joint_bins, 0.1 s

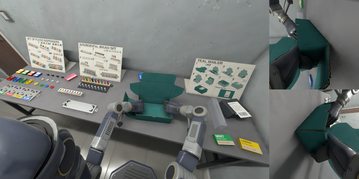R joints -32 23 48 81 34 -80 -130, 551 -95 29, 66 9 -75, -15 99 -1, 3, tips 15 37 122, 21 55 123, 5 55 125, -12 56 121, -27 83 109. L joints 26 1 -26 96 40 -55 -109, 509 118 23, 71 10 -70, -13 99 1, 0, tips 13 -40 125, 21 -54 125, 3 -52 126, -13 -50 122, -28 -51 109. Torso joints 582. Base. Camera 104 23 662, 64 20 -74, 30 -96 0

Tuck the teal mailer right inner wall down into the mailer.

128 128 128 127 129 129 126 0 128 128 128 128 128 128 128 128 128 128 128 128 128 128 128 128 128 128 128 128 128 128 1 128 128 128 128 128 128 128 128 128 128 128 128 128 128 128 128 128 128 128
